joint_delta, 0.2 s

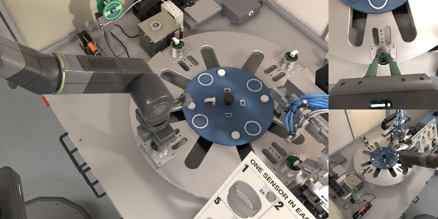R joints -8 42 84 0 54 -6, 578 5 52, 0 0 -100, 25 -97 0, 30. Torso joints 493. Base. Camera 479 -371 877, 16 48 -86, 93 -36 -3

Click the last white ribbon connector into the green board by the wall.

R499495481500524506500 B500500500
